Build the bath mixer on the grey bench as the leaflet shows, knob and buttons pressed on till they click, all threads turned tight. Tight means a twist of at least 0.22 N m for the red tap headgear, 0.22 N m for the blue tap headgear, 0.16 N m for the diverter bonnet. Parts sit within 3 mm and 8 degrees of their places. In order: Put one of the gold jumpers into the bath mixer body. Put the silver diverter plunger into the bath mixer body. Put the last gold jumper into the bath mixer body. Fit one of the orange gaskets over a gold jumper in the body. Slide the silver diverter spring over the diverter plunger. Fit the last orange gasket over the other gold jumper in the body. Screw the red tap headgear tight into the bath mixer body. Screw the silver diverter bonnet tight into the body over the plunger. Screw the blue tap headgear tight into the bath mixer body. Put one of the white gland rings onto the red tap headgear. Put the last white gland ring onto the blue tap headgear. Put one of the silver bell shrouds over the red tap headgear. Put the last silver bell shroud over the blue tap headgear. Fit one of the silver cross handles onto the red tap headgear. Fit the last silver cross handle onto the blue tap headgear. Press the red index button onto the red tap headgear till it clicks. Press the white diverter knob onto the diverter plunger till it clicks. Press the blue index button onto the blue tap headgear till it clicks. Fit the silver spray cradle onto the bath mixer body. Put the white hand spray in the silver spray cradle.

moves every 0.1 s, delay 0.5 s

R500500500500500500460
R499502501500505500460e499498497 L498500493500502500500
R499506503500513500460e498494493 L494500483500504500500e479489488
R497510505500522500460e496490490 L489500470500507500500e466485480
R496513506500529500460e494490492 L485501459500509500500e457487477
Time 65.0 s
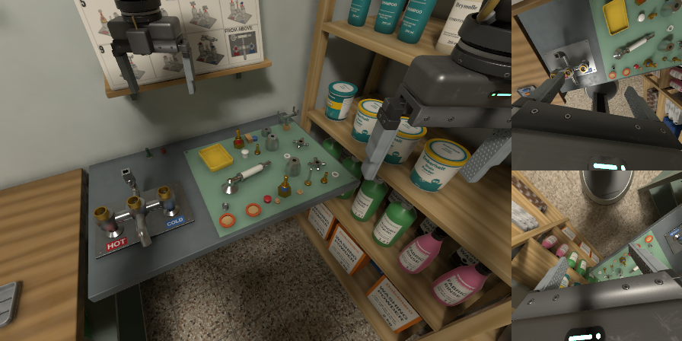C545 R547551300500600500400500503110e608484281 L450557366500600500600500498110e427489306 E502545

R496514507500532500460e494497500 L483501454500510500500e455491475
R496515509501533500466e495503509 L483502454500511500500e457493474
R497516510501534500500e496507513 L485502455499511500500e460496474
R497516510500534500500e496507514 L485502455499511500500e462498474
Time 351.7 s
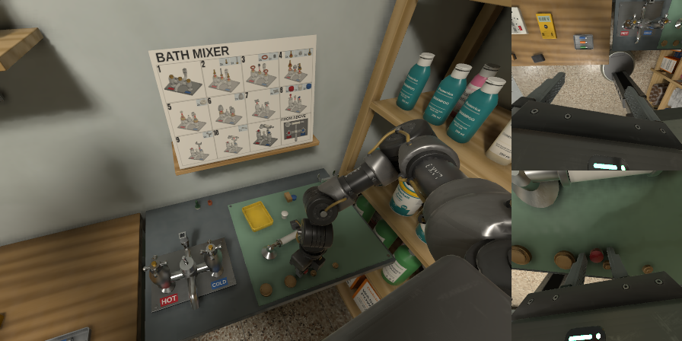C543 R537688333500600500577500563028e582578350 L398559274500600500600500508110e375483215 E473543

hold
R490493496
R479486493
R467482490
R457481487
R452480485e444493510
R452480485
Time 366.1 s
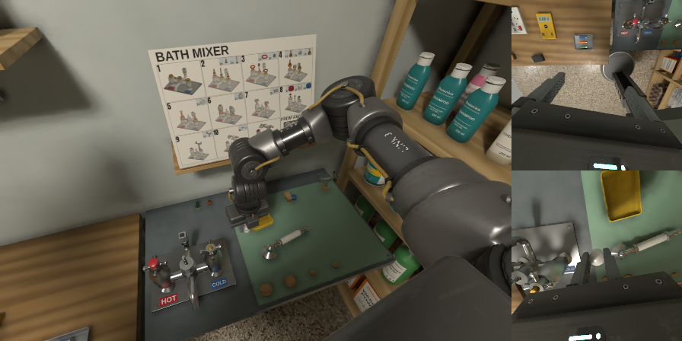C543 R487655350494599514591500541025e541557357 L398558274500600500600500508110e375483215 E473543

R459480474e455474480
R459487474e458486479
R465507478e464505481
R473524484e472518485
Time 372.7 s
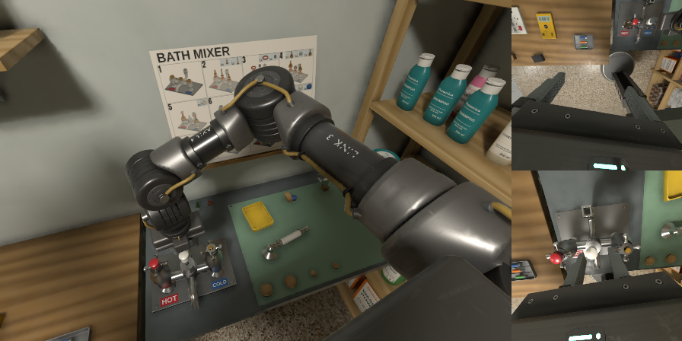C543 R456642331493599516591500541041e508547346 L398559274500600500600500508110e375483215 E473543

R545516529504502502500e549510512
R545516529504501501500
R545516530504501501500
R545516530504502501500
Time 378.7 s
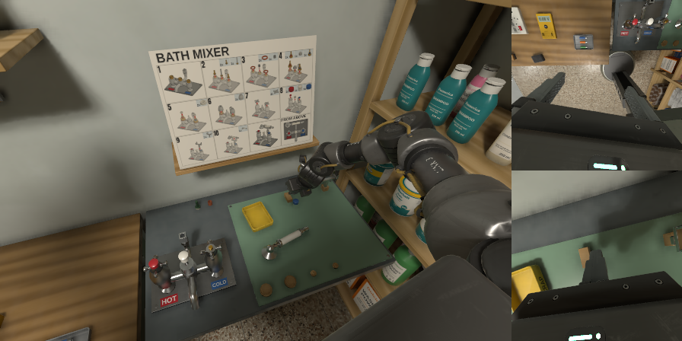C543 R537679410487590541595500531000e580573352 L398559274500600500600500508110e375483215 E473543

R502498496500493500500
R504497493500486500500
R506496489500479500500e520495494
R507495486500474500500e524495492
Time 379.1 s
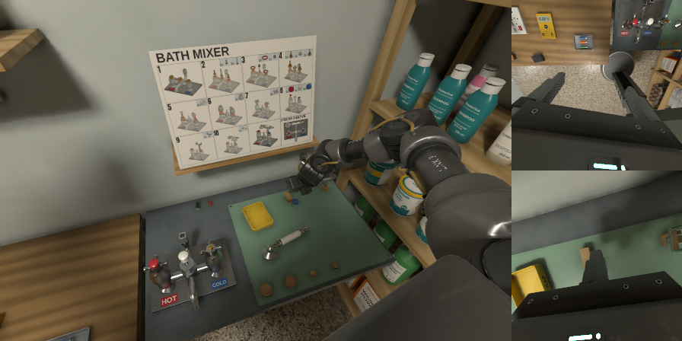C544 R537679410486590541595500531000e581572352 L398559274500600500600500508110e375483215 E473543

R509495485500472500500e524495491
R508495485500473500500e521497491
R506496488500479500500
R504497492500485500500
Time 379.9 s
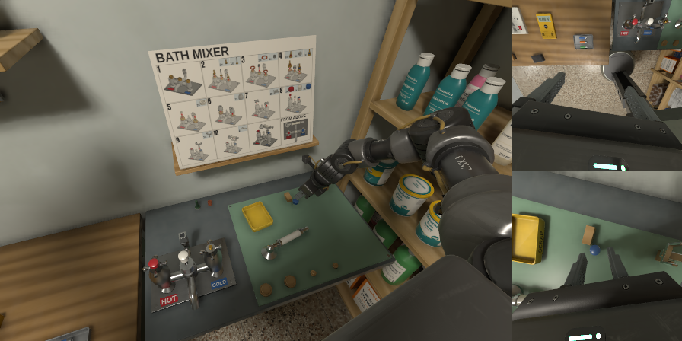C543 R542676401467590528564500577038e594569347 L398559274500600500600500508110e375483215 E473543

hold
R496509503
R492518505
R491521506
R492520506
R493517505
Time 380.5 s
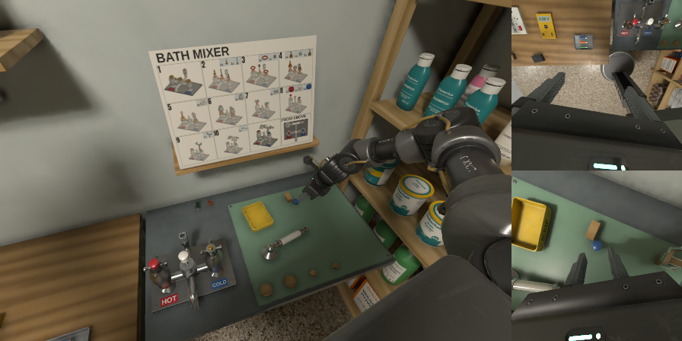C543 R542675400464590526558500581038e595569347 L398559274500600500600500508110e375483215 E473543

R494513504
R498507502
hold
R500500500500500499500
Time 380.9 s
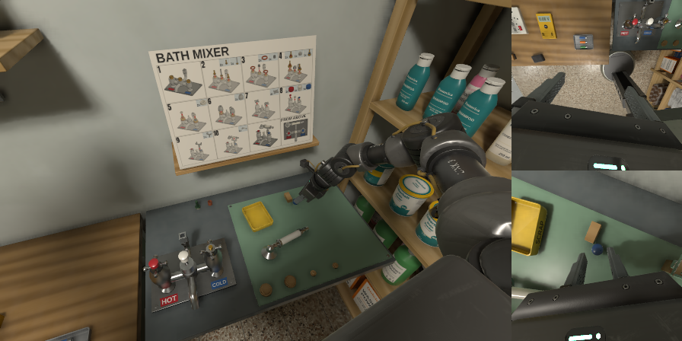C543 R539682402464590525558500581038e588575348 L398559274500600500600500508110e375483215 E473543

R500499500500500499475
hold
hold
hold
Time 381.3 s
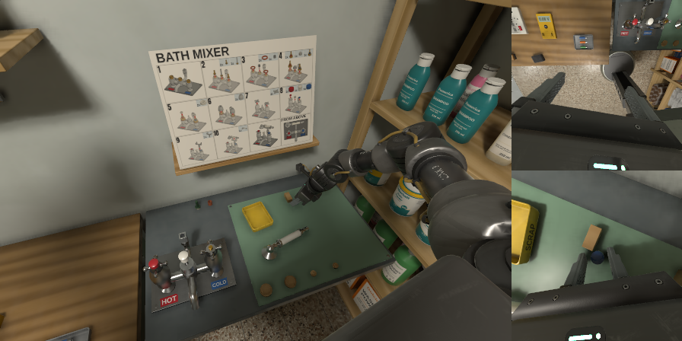C543 R537687404464590526558500581038e585578349 L398559274500600500600500508110e375483215 E473543

hold
hold
hold
hold
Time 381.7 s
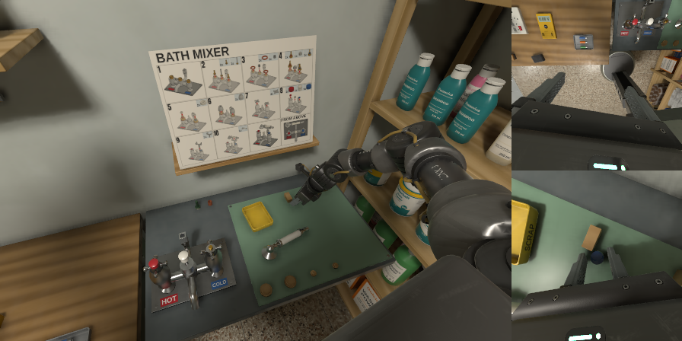C543 R537687404465590525558500581023e585578349 L398559274500600500600500508110e375483215 E473543

R503494489
R505487478
R497481468
R484479461
R471479462
R463480466
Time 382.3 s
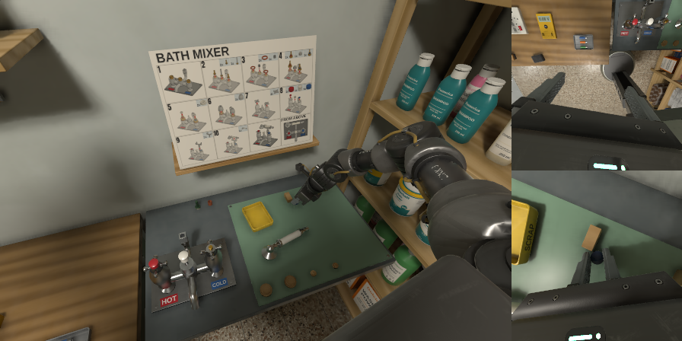C544 R538686402465590525558500581023e587577348 L398559274500600500600500508110e375483215 E473543

R459480469e490489507
R459480468e484491509
R461480468e481494509
R461479467e478494510
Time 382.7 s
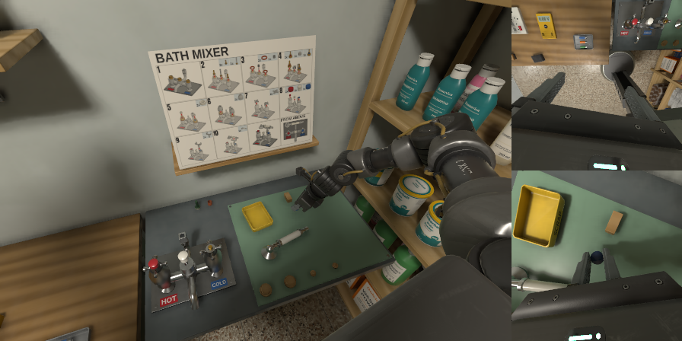C543 R532677387465590526558499581023e595571347 L398559274500600500600500508110e374483215 E473543

R461480468e473495511
R460480468e466493512
R460481468
R460480469
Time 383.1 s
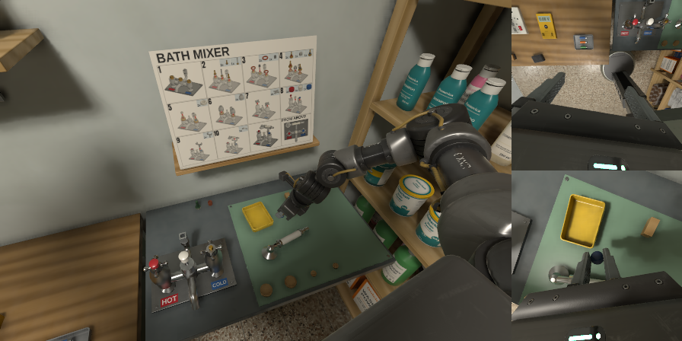C544 R515669373465590526558499581023e589567350 L398559274500600500600500508110e375483215 E473543

R461480469
R461480469
R461480468e442486504
R461480468e438482500
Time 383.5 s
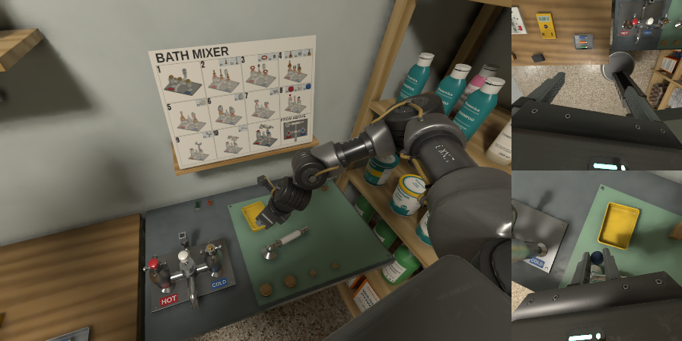C543 R498660359465590526558500581023e575564355 L398559274500600500600500508110e375483215 E473543

R464481470e442483495
R466484473e447485494
R476494480
R487503488
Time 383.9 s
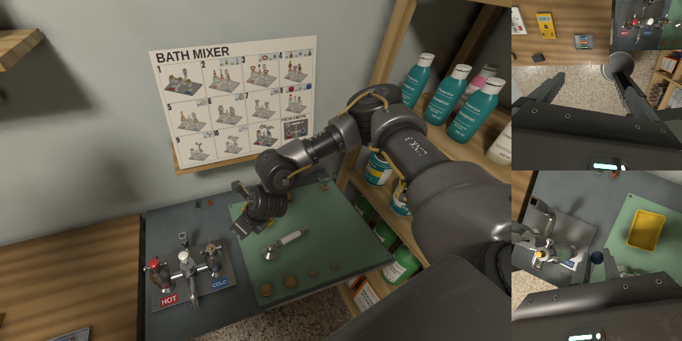C543 R481651345465590525558500581023e553560357 L398559274500600500600500508110e375483215 E473543

R495504495
hold
hold
hold
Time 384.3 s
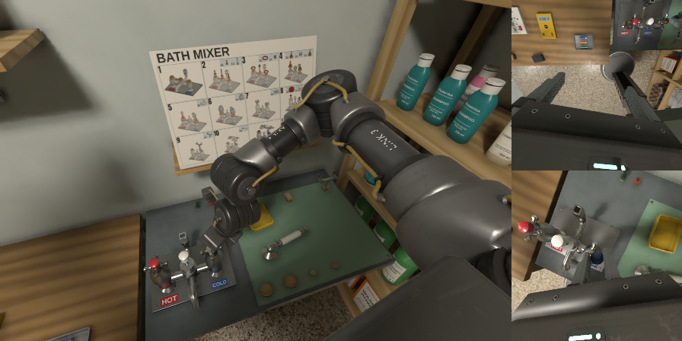C543 R468645334465590525558500581023e532554355 L398559274500600500600500508110e375483215 E473543

hold
hold
hold
hold
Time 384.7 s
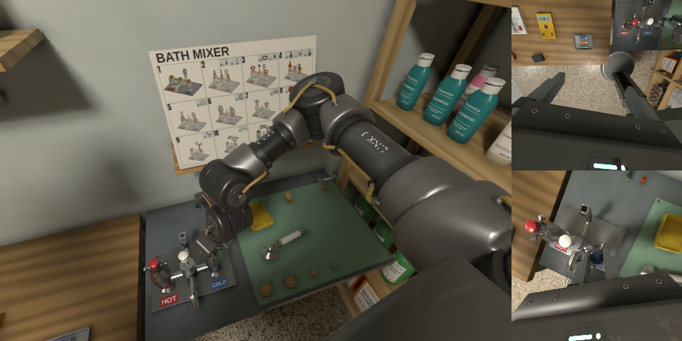C544 R466646332465590525558500581023e529555354 L398559274500600500600500508110e375483215 E473543

hold
R500500500
R499501500
R499503500
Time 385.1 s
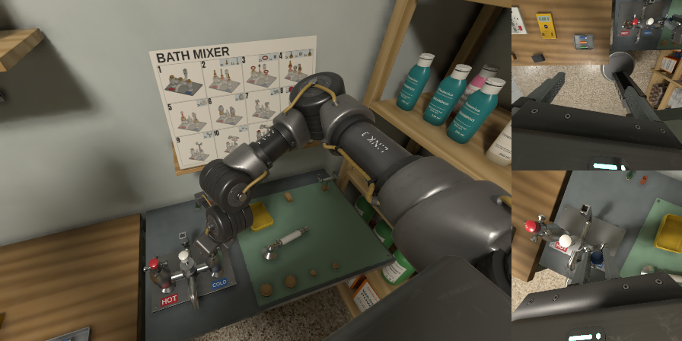C543 R466646333465590525558500581023e530555355 L398559274500600500600500508110e375483215 E473543

R499504500
R500505500
R500505500
R500505500
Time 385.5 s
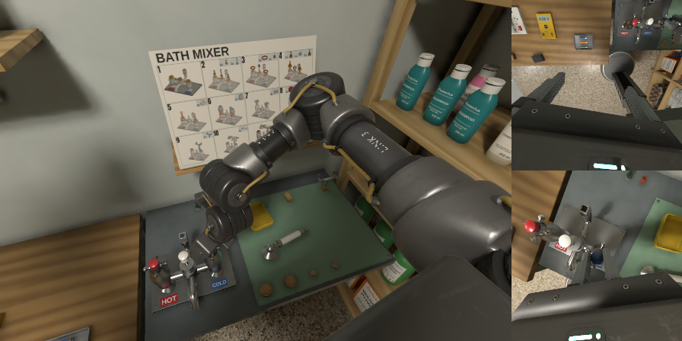C543 R466646333465590525558500581023e529555354 L398559274500600500600500508110e375483215 E473543

R500498500
hold
hold
hold
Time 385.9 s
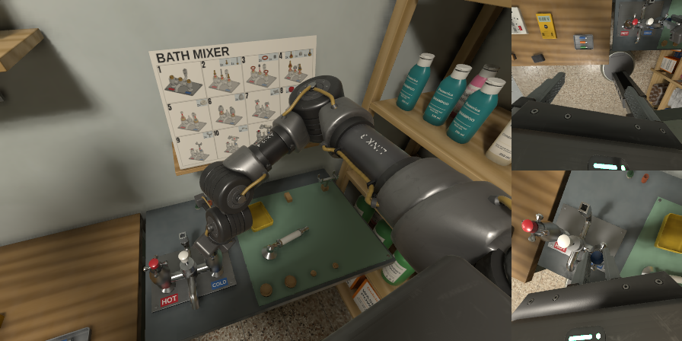C543 R466648333465590525558500581023e529557354 L398559274500600500600500508110e375483215 E473543

hold
R500500500
R500501500
R500502500
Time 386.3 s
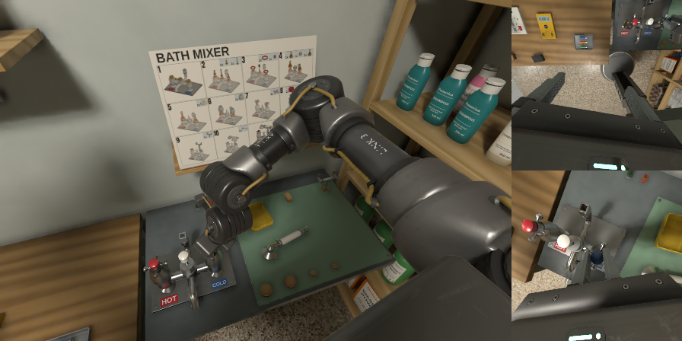C543 R466648333465590525558500581023e529557354 L398559274500600500600500508110e375483215 E473543

R500504500
R500504500
R500504500500500501500
R500504500
R500500500500500500500
hold
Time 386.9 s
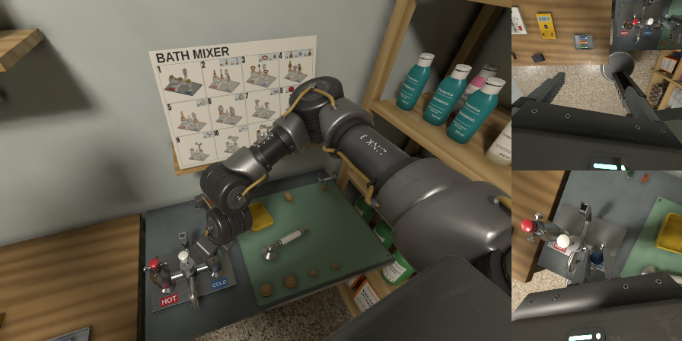C543 R466649333465590525558500581023e529558354 L398559274500600500600500508110e375483215 E473543

hold
hold
hold
hold
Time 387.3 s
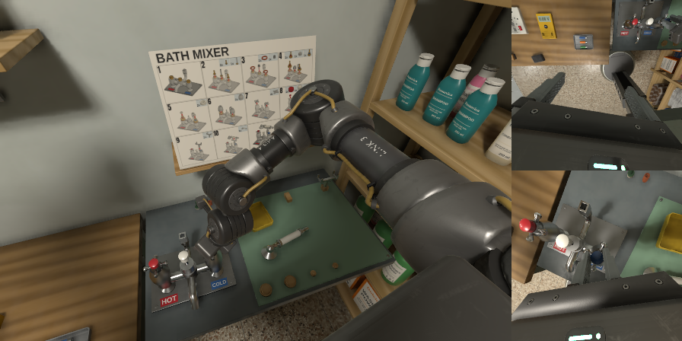C543 R466650333464590525558500581023e530559355 L398559274500600500600500508110e375483215 E473543

R500503500
R500507500
R500510500
R500512500
R500512500
R500512500499500499500
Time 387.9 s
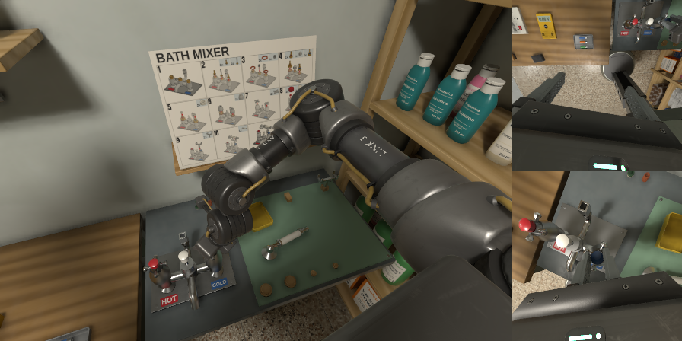C543 R466650333464590525558500581023e530559354 L398559274500600500600500508110e375483215 E473543

hold
hold
R500509500
R500505500
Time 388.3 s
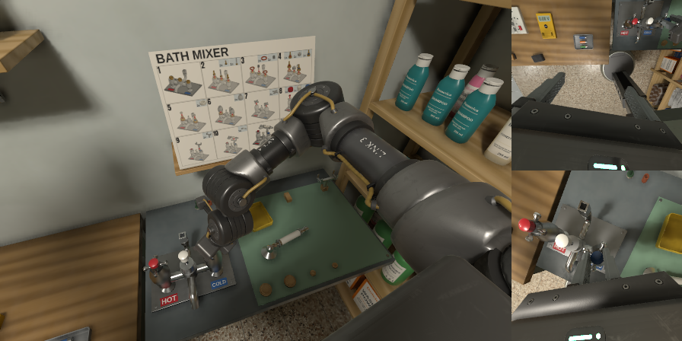C543 R465650333463589527558500581023e530560355 L398559274500600500600500508110e374483216 E473543

R500502500
R499499500
R499498500
hold
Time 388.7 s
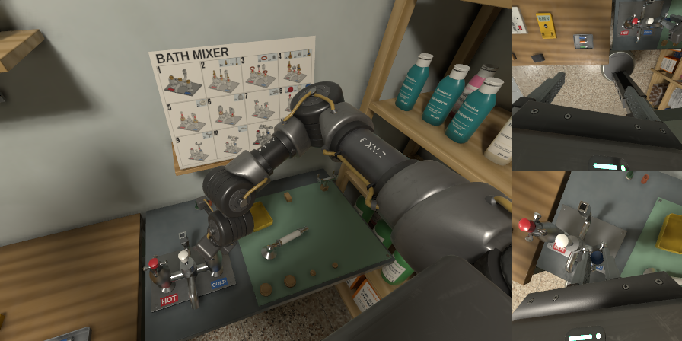C543 R465650333463589527558500581023e530560355 L398559274500600500600500508110e374483216 E473543

hold
hold
R500500500500500500500
hold
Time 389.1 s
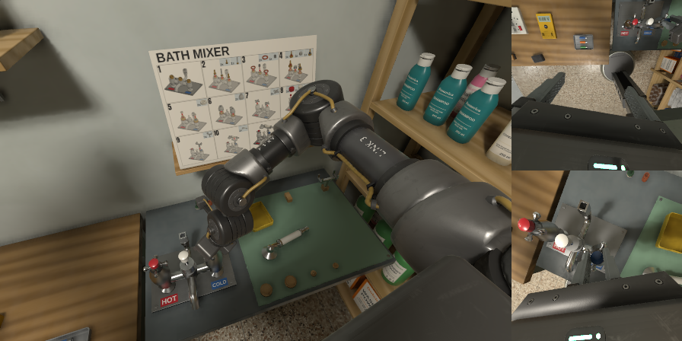C544 R466650332465590526558500581023e530559354 L398559274500600500600500508110e375483215 E473543

hold
hold
R500500500500500500515
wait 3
R500499500
R504490501
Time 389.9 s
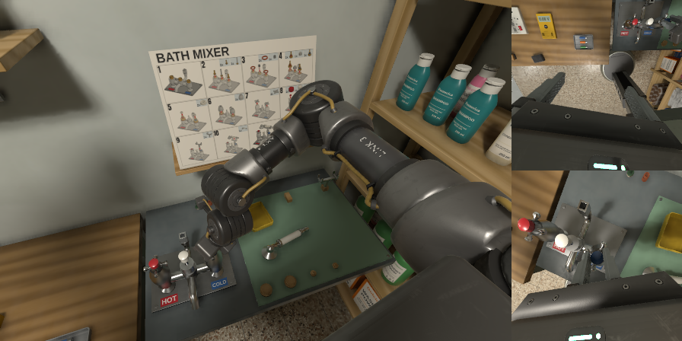C543 R466650333465590526558500581023e530559354 L398559274500600500600500508110e375483215 E473543

R510478504
R523482511499503500500
R538494519499507499540
R548504523499509498540
